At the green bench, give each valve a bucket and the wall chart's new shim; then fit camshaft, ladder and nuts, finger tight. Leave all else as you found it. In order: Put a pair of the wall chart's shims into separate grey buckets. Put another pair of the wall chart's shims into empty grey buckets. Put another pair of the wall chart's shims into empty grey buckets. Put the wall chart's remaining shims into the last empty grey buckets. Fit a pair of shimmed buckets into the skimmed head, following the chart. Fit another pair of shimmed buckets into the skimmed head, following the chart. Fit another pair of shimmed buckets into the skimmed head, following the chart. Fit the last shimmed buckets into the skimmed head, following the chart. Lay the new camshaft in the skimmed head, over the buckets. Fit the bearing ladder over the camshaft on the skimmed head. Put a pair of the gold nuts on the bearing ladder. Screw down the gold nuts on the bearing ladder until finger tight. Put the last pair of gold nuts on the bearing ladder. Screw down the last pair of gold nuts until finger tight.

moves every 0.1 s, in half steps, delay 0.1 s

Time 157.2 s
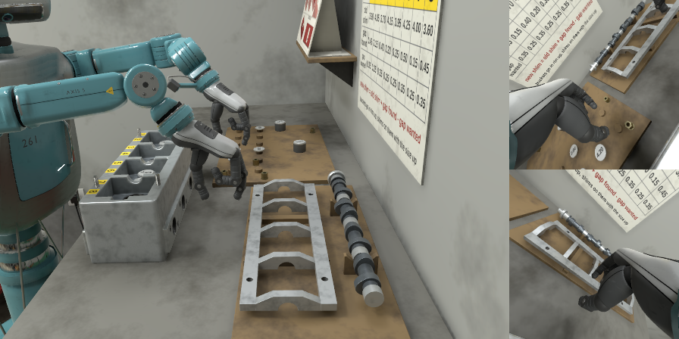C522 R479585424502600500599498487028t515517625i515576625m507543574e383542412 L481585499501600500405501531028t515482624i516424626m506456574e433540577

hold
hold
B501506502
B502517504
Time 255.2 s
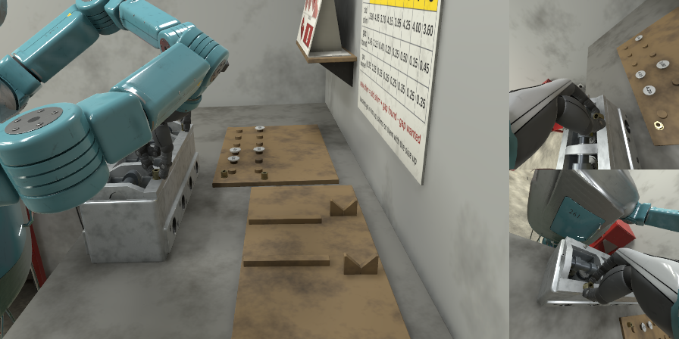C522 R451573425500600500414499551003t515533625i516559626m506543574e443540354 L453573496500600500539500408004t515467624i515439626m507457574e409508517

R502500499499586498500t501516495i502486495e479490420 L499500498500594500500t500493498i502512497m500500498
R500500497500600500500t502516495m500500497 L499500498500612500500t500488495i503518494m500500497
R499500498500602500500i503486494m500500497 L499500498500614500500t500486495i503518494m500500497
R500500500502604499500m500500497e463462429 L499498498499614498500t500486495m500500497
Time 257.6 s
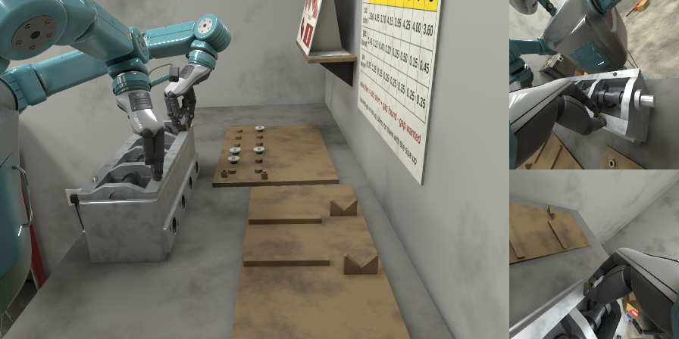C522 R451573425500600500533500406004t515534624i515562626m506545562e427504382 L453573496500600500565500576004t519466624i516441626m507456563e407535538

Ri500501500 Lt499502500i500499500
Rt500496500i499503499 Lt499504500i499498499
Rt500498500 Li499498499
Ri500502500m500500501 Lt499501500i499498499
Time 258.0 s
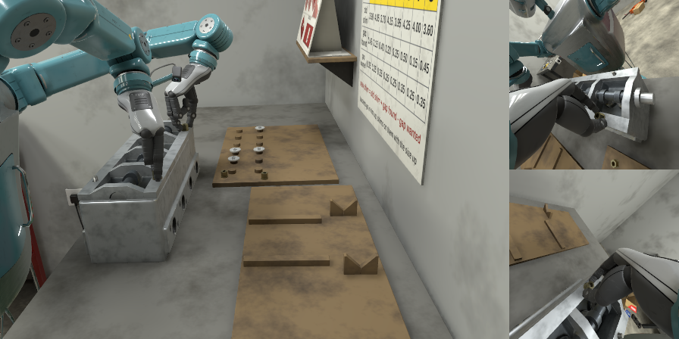C522 R451573425500600500531500405008t515531624i515563625m506545562e426503383 L453573496500600500567500575008t518470624i516438625m507456564e408535537

Rt500499500m500499505 Lt500499500i500499500
R502500499m500499504 Lt499499500i500498500m500500502
R503500500m500499508 Lt498500500m500500504
Rm500500505 Lt498501500
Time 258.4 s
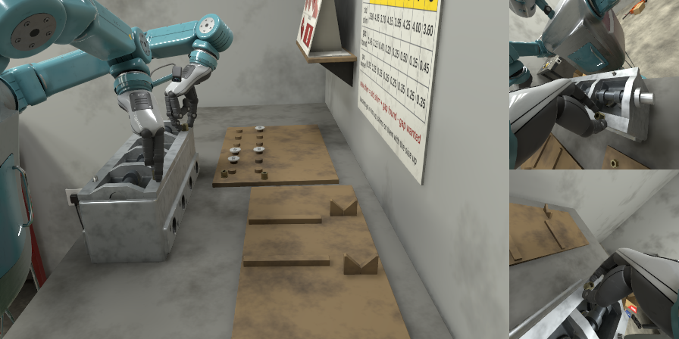C522 R451573424500600500531500405010t515530624i515565626m506544566e426503383 L453573496500600500567500575009t517470624i515436625m507456565e408535537

R500500500500490500500 Lm499501507
R500500500500452500500m500500502
R502498499500414500500m500500502 Lm500500505
R500498497500398500500m500500502e498484428 Lm500500502
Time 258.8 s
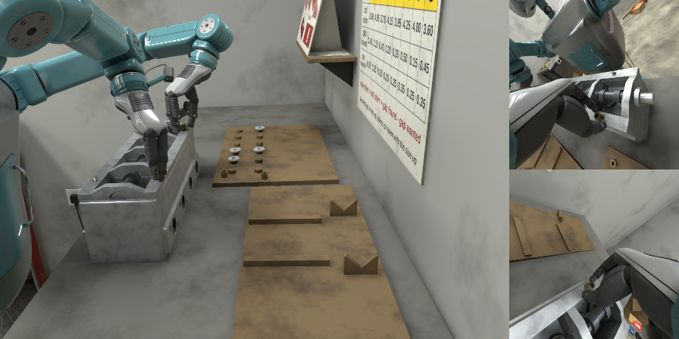C522 R451573425500600500553500415009t515530624i515565626m506543571e426503380 L453573496500600500567500575010t516471624i515435625m506457572e408535537

R499500498500394500500m500500502 L500500500500490500500t499501500m500500502
R498500501500394500500m500500502e502502408 L500500500500454500500
R498500501500394500500 L500500500500416500500
R498500501500396500500e503528394 L498500501500398500500e425498560
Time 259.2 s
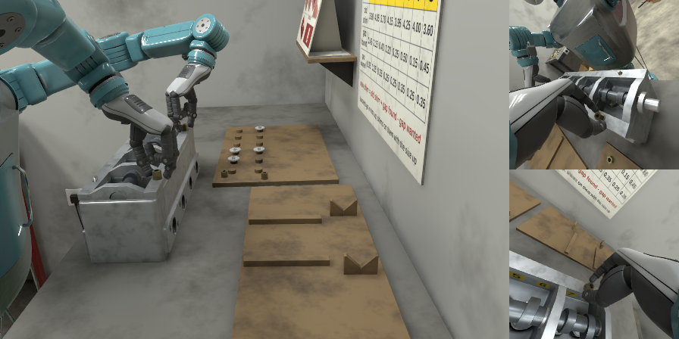C522 R451573424500600500597500477009t515530624i515565626m506543574e427501363 L453573496500600500548500588011t515471624i515435625m506457574e406535540

R500500500501396502500 L500500500500396500500
R502500499501394502500e500550399 L500500500499396498500
R502500499500396500500 L500498500499398498500
R499500498500402500500 L499498498497404500500
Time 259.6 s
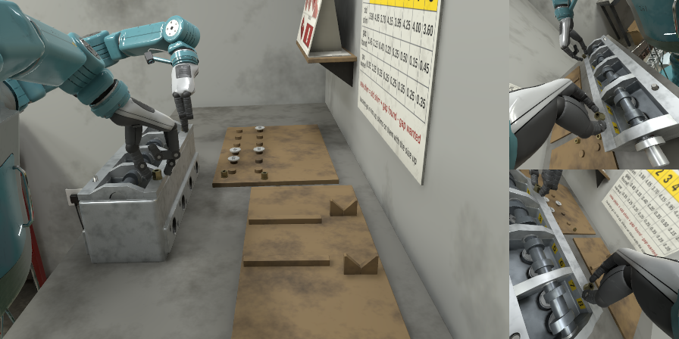C522 R451573425500600500585500552009t515530624i515565626m506543574e427509342 L453573496500600501474499596011t515471624i515435625m506457574e390535552

R502500499500408500500 L500500500497410500500
R503502500500412500500 L500500500499412498500e462488511
R501500502500412500500e529584491 L500500500500412500500e481490506
R500500500500408500500t500503501i500494500 L500498500498412501500e498476494
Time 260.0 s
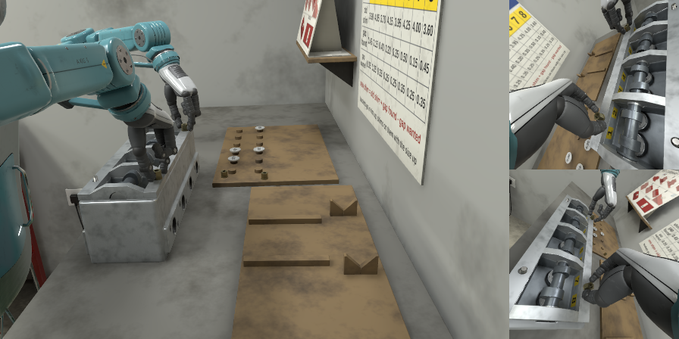C522 R451573425500600500535500594009t515530624i515565626m506543574e429521331 L453573496500600501420500560011t515471624i515435625m506457574e379534556

R503504497500404500500 L502500499498406501500
R502502499502406499500t500504500i500493499 L500500500500400500500t500497500i500503500
R500500500502428499500t500504499i500497499 L500500500499398498500t500496500i500504500e547452462
R500502500t500506498i501493498m500500499 L503500500499404498500
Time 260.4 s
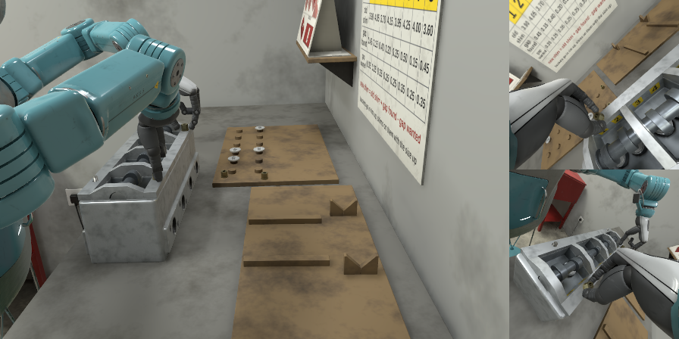C522 R451573425499600501469499595004t515533625i515560626m506543574e436536336 L453573496499600500400499494009t515470624i516436625m506457574e382528554

R499502498499530498500t501511496i502488496m500500497 L502498499502426499500t500497500i500504500
R499500498497580500500t501515495i503484494 Lt500497500i500504500
R499500498500598500500m500500497 L499500498500524500500t500499500i500504500
R500500500500600500500t502513496m500500497e471444470 L500502500498572501500t500497499i500504499
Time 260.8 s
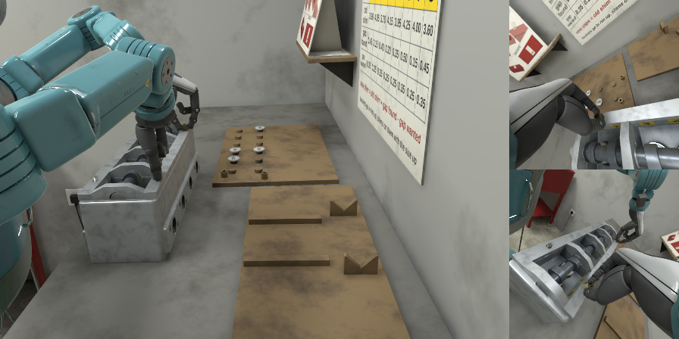C522 R451573424500600499497501600001t514535624i516559625m506543572e435535334 L453573496500600501410500456004t515467624i516440626m506457574e390520546

R498500501500596500500m500500497 L498500501498590501500t501491497i502509496m500500497
R498498501502594499500m500500497 L498500501500592500500t501486495i503515494e449538536
R498498501502594499500 L500500500499594498500m500500497
R498500501502596499500t504514496m500500497 L500498500499594498500m500500497
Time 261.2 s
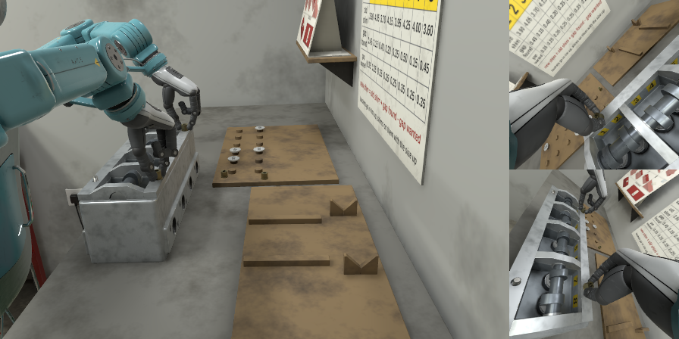C522 R451573424499600500562501578001t514534624i516558625m507544568e430523332 L453573496499600501402499519002t516465623i516441625m506457572e381528554

R498500501500598500500e503444571 L501498502499596498500m500500497
R498498501499600498500m500500497 L501500502500598500500m500500497
R500498503499604498500 L501500502500600500500t501487496m500500497
R500498503500606497500e502460607 L500498500500602500500e553504478
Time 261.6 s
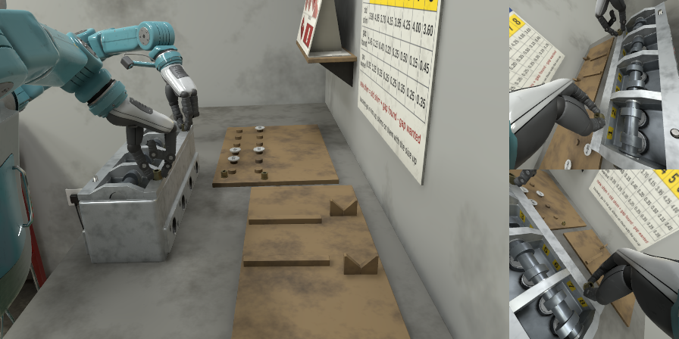C522 R451573424499600500599501517001t514534624i516558625m507544565e431512345 L453573496500600500438500578002t516466623i517442625m506457568e380534556

R500498503500606497500t505515495m500501498 L500498500500604500500m500500497
R500498503499606498500e496480602 L500500500500606500500
R501500504500608500500 L501500502500606500500
R501500504499608498500e488492587 L501498502502606499500m500499498e580494439
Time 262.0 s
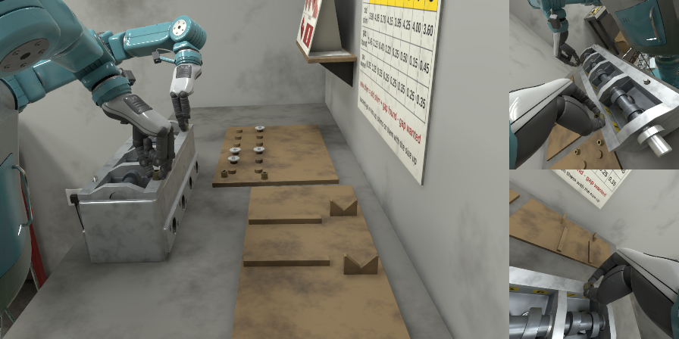C522 R451573424499600500582501443002t514534624i516558625m507545563e431506366 L453573496500600499509501600002t516466624i517442625m506457565e393535550

R501498504499594498500t503508498i501492498e476482576 L500500500503594500500t501493498i501508498m500500499
R503498503499568498500t500501500i500499500e473478555 L500498500503570500500t500499500i500501500m500500501
R503498503502542499500t500499500i500500499 L500498500501542502500t500501500i500499500
Rt501498500i500501499 L500500500503518500500t499502500i500499499
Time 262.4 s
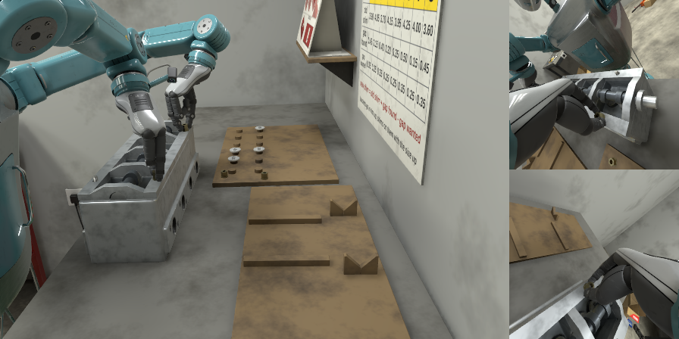C522 R451573424500600500536500407003t513534624i516560626m507545563e427504381 L453573496500600499563501578004t517466624i517440626m507456565e406535539

R500500500500504500500t501498500i500501500 L500500500503506500500t499502499i500499499
R500500500t501497500i500502500 L500500500t499502500i500499500
Rt500497500i500503500 Li500499500
Ri500502500
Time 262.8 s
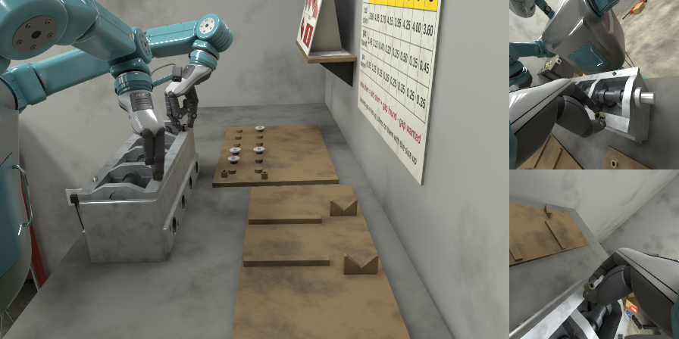C522 R451573424500600500532500405007t514531624i516562625m507545563e427504382 L453573496500600500567500574007t516469624i516438625m507456565e408535537

R500500500500482500500t500498500m500499505 L500500500500482500500i499499500m500501503
R500500500500442500500t501499500i499501500m500498507 L500500500500444500500t499501500i499498500m500502504
R500500500500410500500i499501500m500499508e493480446 L498500501500412500500m500502504e439500555
R500500500500398500500 L498498501500402500500t499502500i499498500m500500502
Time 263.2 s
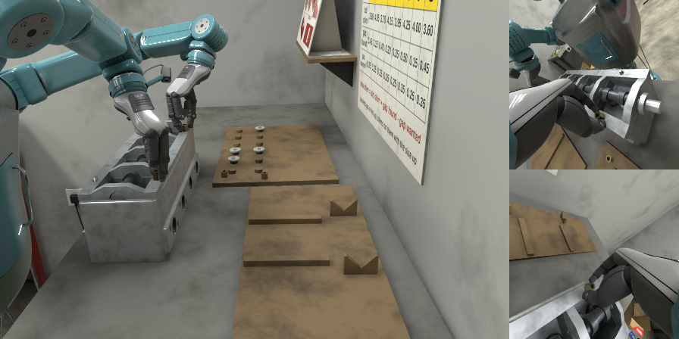C522 R452573425500600500556500417010t514529624i516564625m507543568e427503379 L453573496500600500545500590008t515470624i516437625m507458568e405535541

R499498498500398500500m500501504 L498498501500400500500m500500502
R500498500500398500500m500500502 L500500500500400500500m500500502e424496547
R500500500500398500500m500500502 L500500500499402498500m500500502
R499500498500398500500e503528397 L499498498499402498500m500500502
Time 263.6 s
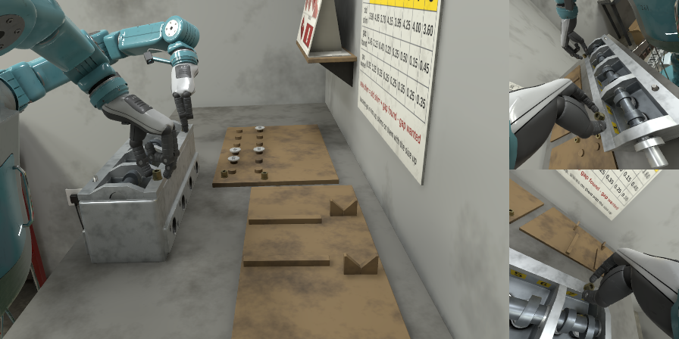C522 R451573425500600500598500479010t515529624i515565625m507543573e427501363 L453573496500600501473499596010t515471624i515435625m507458571e389535552

R499502498500398500500 L499500498497402500500m500499502
R500500500500400500500m499501501e500546405 L500500497497404500500
R502500499500402500500 L502500499498406501500
R502500499500406500500 L501498502500408500500m500499501e498472494
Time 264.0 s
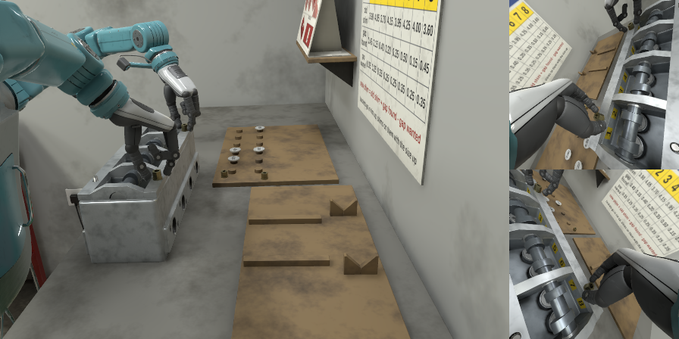C522 R451573425500600500586500551010t515529624i515565625m506543574e427509342 L453573496500600500417500556010t515471624i515435625m507458573e379533556

R502502499501414502500 L501500502499414498500
R500500500500432500500 L501500502499432498500
R501500502500452500500 L502500499500452500500
R501500502500474500500e505514496 L500498500500474500500
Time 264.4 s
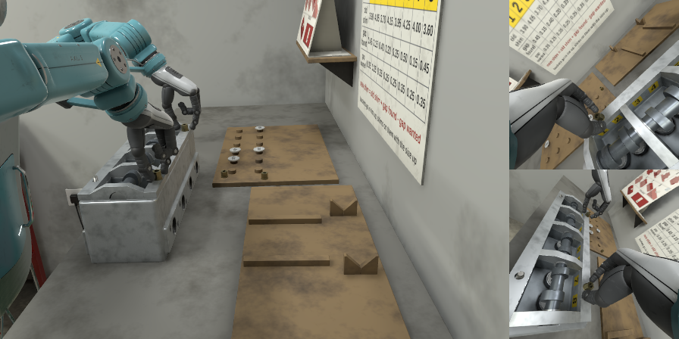C522 R451573424500600500545500589010t515529624i515565625m506544574e428520331 L453573496500600500400500503011t515471624i515435625m507457574e380528554

hold
L500500500
hold
Rt500505500i500495500 Lt500496500i500504500
hold
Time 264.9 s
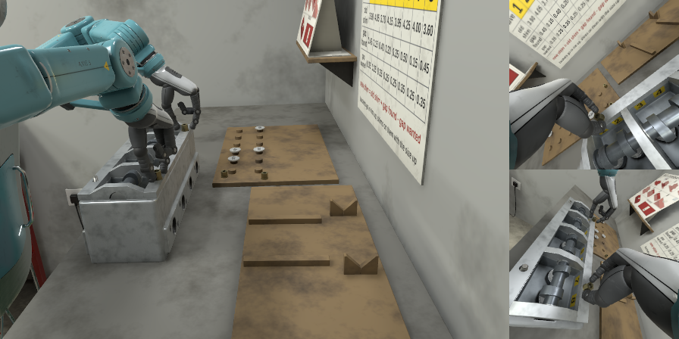C522 R451573425500600500538500592010t515529624i515565625m506544574e429522331 L453573496500600500400500496011t515471624i515435625m507457574e382526553

Ri500495500 Li500504500
Rt501500500i500499500 Lt500497500i500504500
Rt501505498i501495498m500500499 Lt500497500i500504500
Rt502511496i502489496m500500497 Lt500499500i500504500
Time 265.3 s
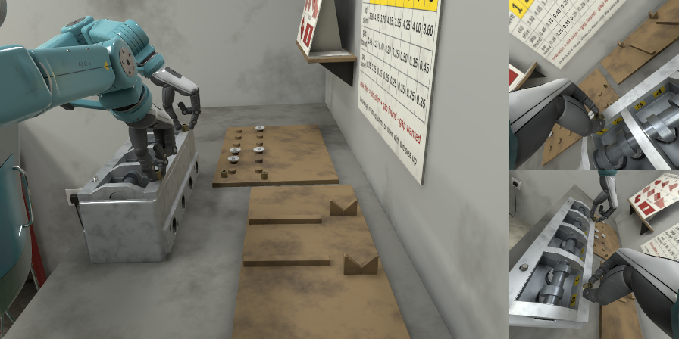C522 R451573424500600500539500592005t515532625i516560626m506544574e429522331 L453573496500600500400500496005t515468624i515439625m507457574e382526553

Rt502518494i503484494 Lt501495498i501505498
Rm500500497 Lt501488496i502511495m500500497
Rm500500497 Lt502483494i503516493
Rm500500497 Lm500500497
R498500501500520500500m500500497 L500498500500520500500m500500497
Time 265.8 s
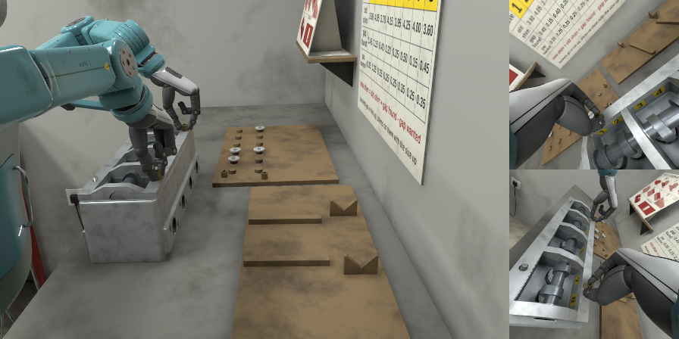C522 R452573424500600500539500592002t515534624i517557625m506544570e429522331 L453573496500600500400500496002t515466624i516442624m507457572e382526553

R497500500500556500500m500500497 L500500500500554500500m500500497e476518515
R497500500500582500500 L498500501500578500500m500500497
R498500501500594500500i502485494m500500497 L498498501500588500500m500500497
R500500500500598500500e498440574 L500500500500592500500
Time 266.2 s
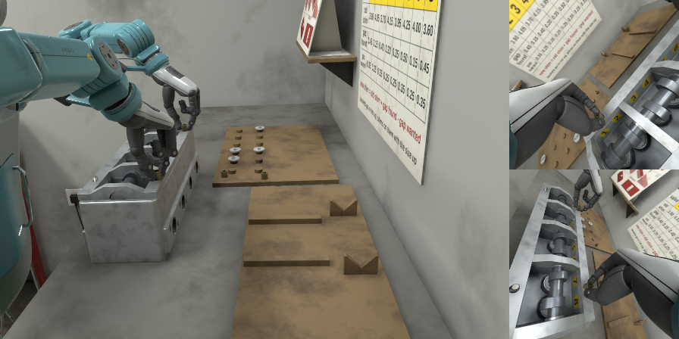C522 R451573424500600500568500574001t513534624i517558625m506544567e427515334 L453573496500600500404500529002t516465623i516442625m507457568e379530555

R500500500500592500500t505516495m500500497 L500500500500590500500m500500497
R500500500499586498500 L500500500500584500500
R500500500500584500500e497464588 L500500500500582500500
R500500500500582500500t508516494m500501499 L500500500500582500500t497485495m500499498
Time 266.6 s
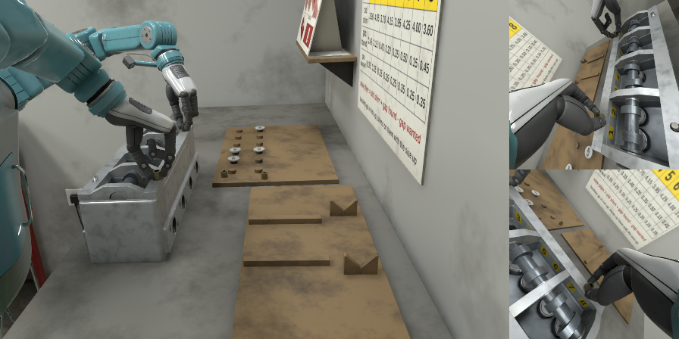C522 R451573424500600501599500515001t512534624i517557625m506544564e427505349 L453573496500600500441500581002t519465624i516442625m507456565e381533555

R500500500500582500500 L498500501500584500500
R500500500498574501500e495488573 L501500502499576498500e552498471
R500500503497544500500 L503500500499546498500t495487495
R498498501499516498500t510516495
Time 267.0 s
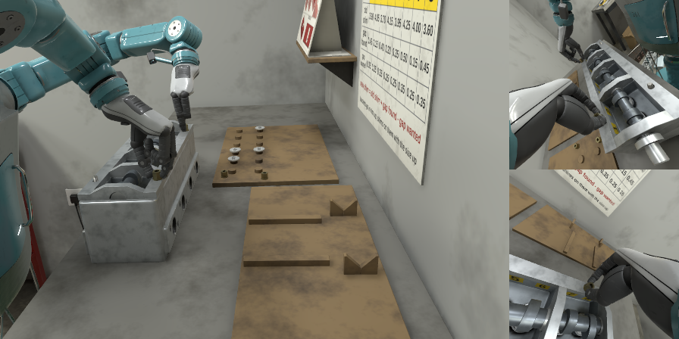C522 R451573424500600500591500458002t511534623i517557625m506545563e426500366 L453573496500600499496501600000t520464623i516442624m507455563e392535550

hold
Lt494486495
Rt511517494i501486494 L500500500500500500500
hold
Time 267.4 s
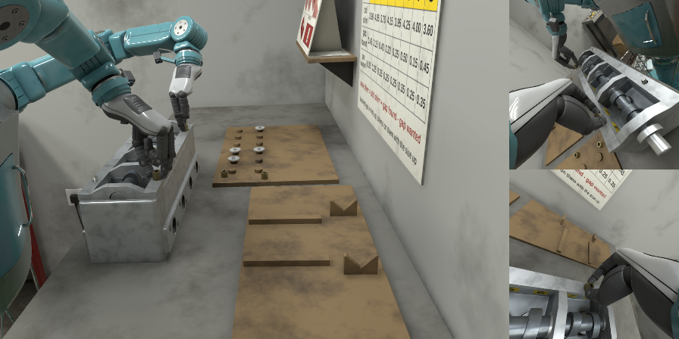C522 R451573424501600500588499452002t511534623i517557625m506545563e426500368 L452573496500600499503501600000t520465623i516443624m507455563e393534549

hold
hold
Rt509513496i501489496 Lt496488496i502511496
Rt504505499i501496499 L506500500t498496499i500504499
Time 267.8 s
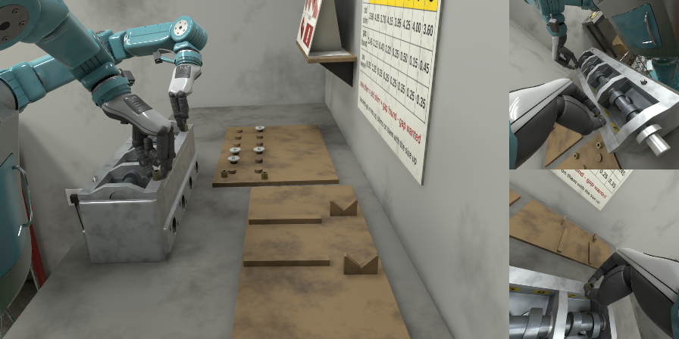C522 R451573424501600500588499452002t512534623i516558625m506545563e426500368 L452573496499600498503502600000t518465624i516443624m507455563e393534550

Rt500499500i500501500 L507498502503498497500t500501500i500499500
Rt500499500 Lt500501500i500499500
Rt500498500i500501500 L506500500t499502500i500499500
Rt500498500i499501500 Lt499502500i500499500
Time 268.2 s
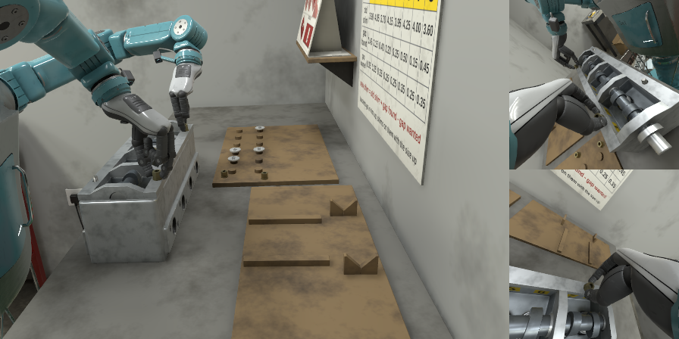C522 R451573424500600500588500452005t511533624i516560625m506545563e426500368 L453573496500600499503501600004t519467624i516441625m507455563e393534549

Rt500497500i499502500 Li500499499
Lt499500499i500499499
Rt500499500 Lt499500499
Rt502499500i500501500m500498503 Lt499500499
Rt503499501i500502500m500499503
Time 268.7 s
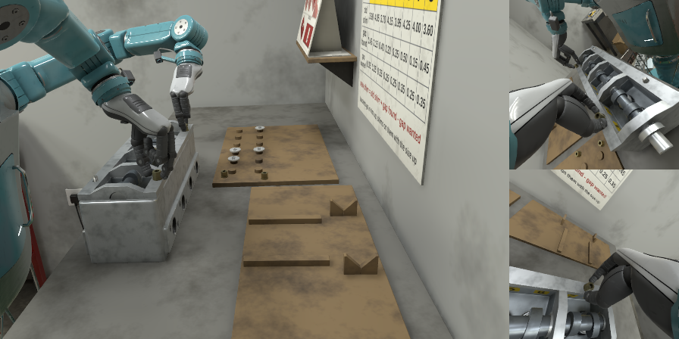C522 R451573424500600500588500452009t511530624i515562625m506545563e426500368 L453573496500600500502500600007t519469623i516439624m507455563e393534549

Rm500499507 Lt497502501i499495501m499501508
Rm500501505 L500500500501496502500t497498500i499499500m499501510
Rt501500500i500501500m500500503 L500500500501472502500t498493499i500505499m500500506
Rm500500502 L500500500500442500500t500489497i501510497m500499498
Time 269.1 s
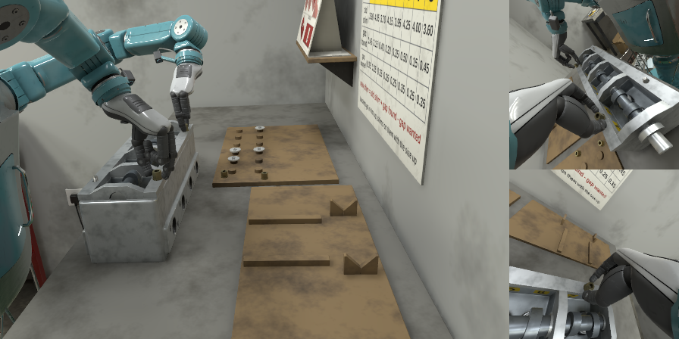C522 R451573424500600500588500452010t514529624i515564625m506544569e426500368 L453573496500600500501500600009t516470624i515436625m506457569e393534549

Rt501500500m500500502 L498500501499426498500t500504501i500497501m500500502
Rm500500502 L497498500499424498500i499495502e447490522
Rm500500502 L499498498500438500500t501506502i499494502m500501504
Rm500500502 L500498500500454500500t500503501i499498501m500500502
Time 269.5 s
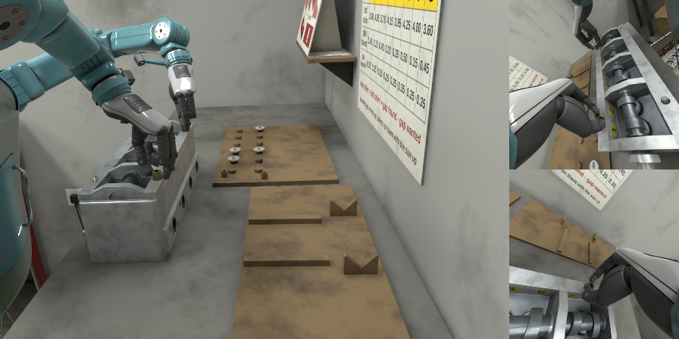C522 R451573425500600500588500452011t515529624i515565625m506544571e426500368 L453573496500600500454500589008t515470624i515437625m506457572e383533554

R501500502m500500502 L500500500500474500500t500501500
Rm500500502 L500502500t500499500i500501500
L500500500500498500500
L500500500t500499500
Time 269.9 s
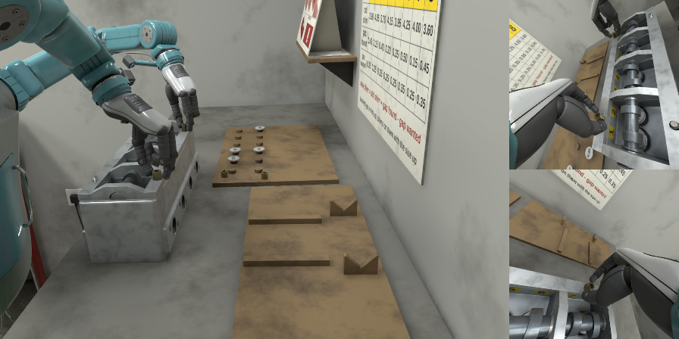C522 R451573425500600500588500452011t515529624i515565625m506544573e426500368 L453573496500600501436500577012t515472625i515434626m506457574e380533555

Lt500494500i501507500
hold
Lt500494500i501507500
Lt500497499i500505499
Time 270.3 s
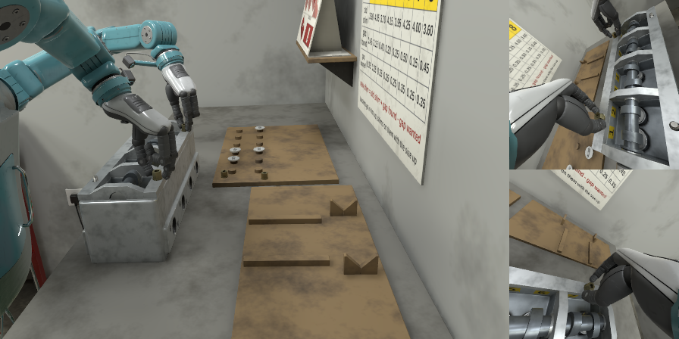C522 R451573425500600500588500452011t515529624i515565625m506544574e426500368 L453573496500600500436500577005t515468625i516439626m506457574e380533555

Lt500492497i501510496m500500499
Lt501486495i502515494m500500497
L500500500500510500500t501487496i502513495
L500500500500532500500t502484495i503516494m500500497
L500500500500550500500t501483494i503517493m500500497
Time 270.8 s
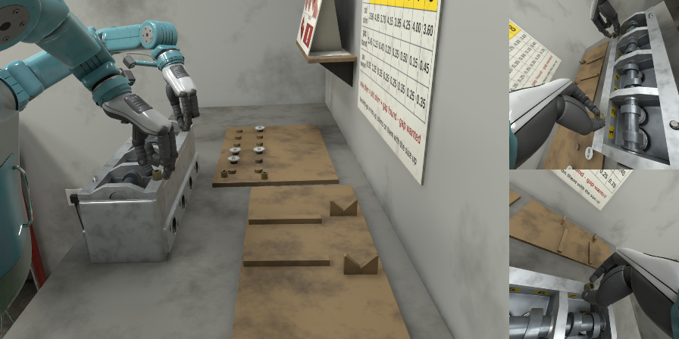C522 R451573425500600500588500452011t515529624i515565625m506544574e426500368 L453573496500600500438500578002t515466624i516442625m507457572e381533555

L500498500500556500500i503518493m500500497
L499498498498548501500m500500497
hold
L499500498500508500500m500500497
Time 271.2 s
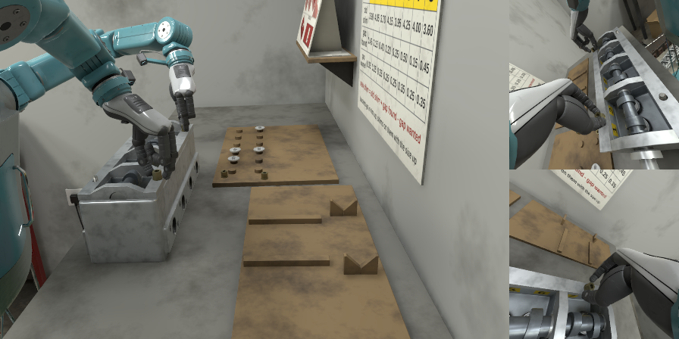C522 R451573425500600500588500452011t515529624i515565625m506544574e426500368 L453573496500600500470500595002t517465624i516442625m507456568e387534553

hold
Lt498484494i503517493m500500497
L500500500500514500500
L498500501500546500500e534494481
